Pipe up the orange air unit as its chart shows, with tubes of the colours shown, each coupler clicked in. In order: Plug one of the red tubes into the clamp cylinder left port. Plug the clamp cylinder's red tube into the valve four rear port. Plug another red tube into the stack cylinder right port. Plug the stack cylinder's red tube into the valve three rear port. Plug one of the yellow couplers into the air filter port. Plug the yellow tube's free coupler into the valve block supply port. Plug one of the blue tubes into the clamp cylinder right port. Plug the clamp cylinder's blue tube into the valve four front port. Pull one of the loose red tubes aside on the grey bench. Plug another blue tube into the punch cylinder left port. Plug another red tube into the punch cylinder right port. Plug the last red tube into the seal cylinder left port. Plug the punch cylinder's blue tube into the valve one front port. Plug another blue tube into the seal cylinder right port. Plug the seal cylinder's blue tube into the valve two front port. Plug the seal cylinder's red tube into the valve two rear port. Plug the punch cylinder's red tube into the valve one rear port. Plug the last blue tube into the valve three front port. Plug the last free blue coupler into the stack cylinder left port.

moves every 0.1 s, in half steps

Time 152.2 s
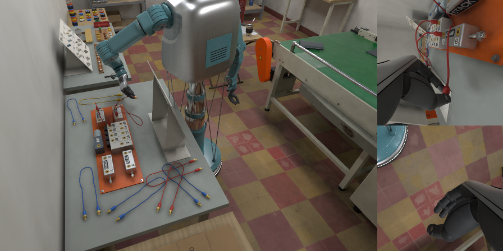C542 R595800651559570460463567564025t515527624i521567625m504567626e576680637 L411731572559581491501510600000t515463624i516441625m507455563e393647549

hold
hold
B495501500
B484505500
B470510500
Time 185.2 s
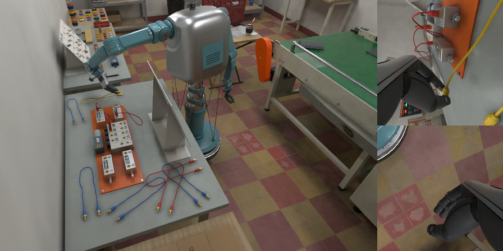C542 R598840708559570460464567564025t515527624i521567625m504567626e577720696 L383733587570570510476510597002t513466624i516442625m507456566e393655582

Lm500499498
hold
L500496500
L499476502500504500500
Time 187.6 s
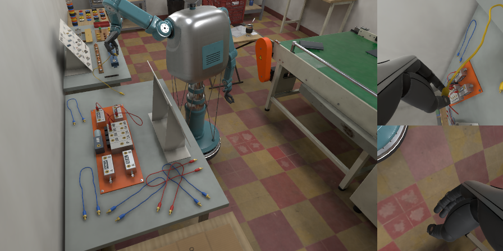C542 R598840708559570460464567564025t515527624i521567625m504567626e576720696 L379689631542570442574510566002t512466624i516442625m507455563e392608624

L500500508500504500500
hold
hold
hold
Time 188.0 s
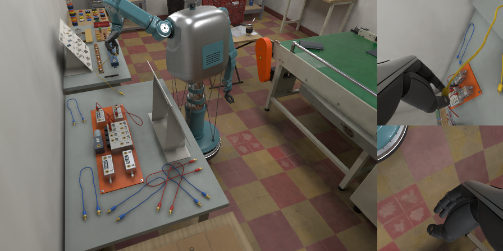C542 R598840708559570460464567564025t515527624i521567625m504567626e576720696 L379689632541570442575510565002t512466624i516442625m507455563e392608625

hold
hold
R500496500 L500494500
R499488502e503488497 L500484500502500501500e504486495
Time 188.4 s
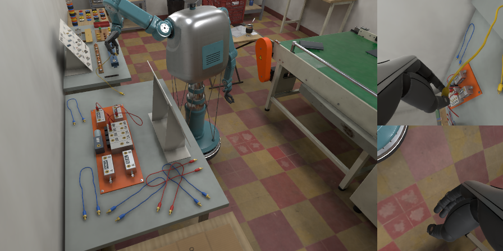C542 R598840708559570460463567564025t515527624i521567625m504567626e577720695 L379689632541570442575510565002t512466624i516442625m507455563e392608625

R499474502e501474498 L501472498e506474495
R497462503e501462496 L501462498e505462497
R498452499e515454486 L500452500e509456498
R500448500e520452481 L502448501e509454497
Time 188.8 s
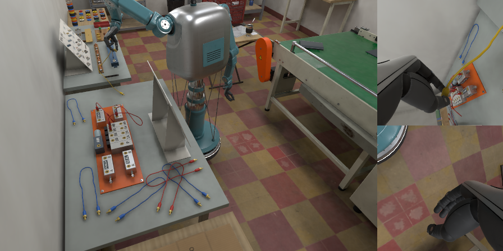C542 R598833708559570460463567564025t515527624i521567625m504567626e579713694 L379681632541571442575510565002t512466624i516442625m507455563e393601624

R502452501e512456487 L502452501e507456498
R500458500e504458495 L500458500e506458502
R499458498e503458497 L500460500e506460502
R500458500e504458495 L500458500e506458502
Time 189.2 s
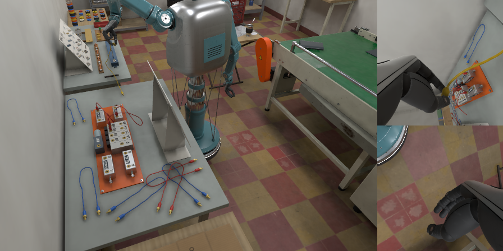C542 R598823708559570460464567564025t515527624i521567625m504567626e581704692 L379671632541571442575510565002t512466624i516442625m507455563e395592624

R500460500e501460498 L500460500e504460501
R500460500e501460498 L500460500e504460501
R500458500e501458498 L498460499e504460501
R500460500e500458500 L500460500e504458501
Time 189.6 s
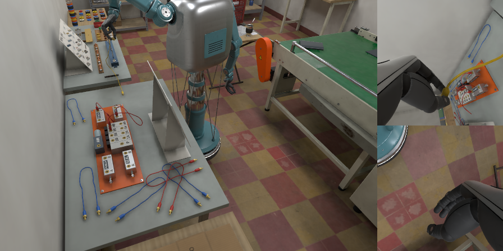C542 R598814708559570460464567564025t515527624i521567625m504567626e581695691 L379663632541571442575510565002t512466624i516442625m507455563e396583624

R501460498e501458498 L500460500e504460501
R500458500e501460496 L500460500e504460501
R502458499e501458498 L499460502e503458503
R500460500e497460503 L499460502e503458505
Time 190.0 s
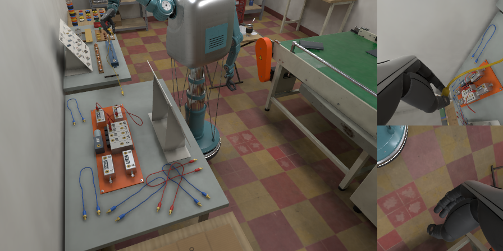C542 R598805708559570460464567564025t515527624i521567625m504567626e581687690 L379654632541571442575510565002t512466624i516442625m507455563e397575624

R500466500e486462512 L500466500e502462507
R500478500e480472517 L500478500e500472506
R501490498e489486509 Le500486506
hold
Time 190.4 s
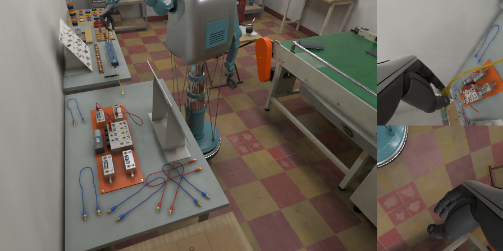C542 R598800708559570460463567564025t515527624i521567625m504567626e578681693 L379650632541571442575510565002t512466624i516442625m507455563e397569626

L500498500
hold
hold
hold
hold
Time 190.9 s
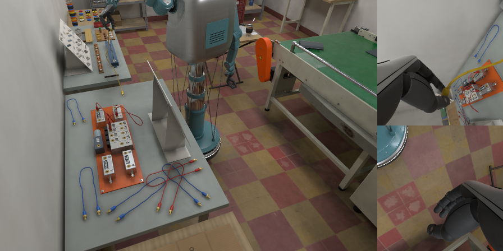C542 R598801708559570460464567564025t515527624i521567625m504567626e579681693 L379649632541571442575510565002t512466624i516442625m507455563e397569626

B497499500
B491494500
B482487500
L506496500500500500500 B472480500
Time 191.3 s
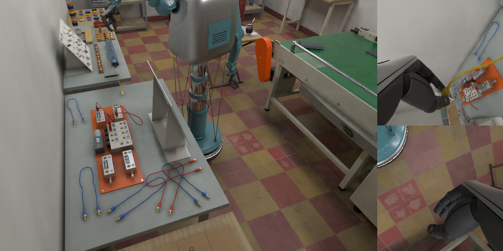C542 R604800706560570460464568564025t515527624i521567625m504567626e583681691 L384650630541571442575510565002t512466624i516442625m507455563e402569624

B464474500
B457469500
B452465500
B449463500
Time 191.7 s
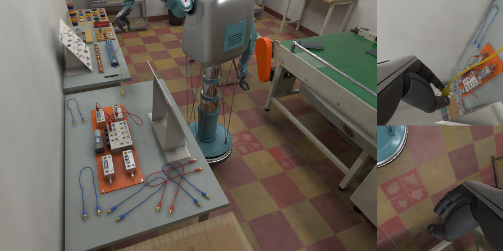C542 R627800699559570460464567564025t515527624i521567625m504567626e605681685 L408649624541570442575510565002t512466624i516442625m507455563e423569618

L502498499 B448462500
B449463501
B451464501
B455467500
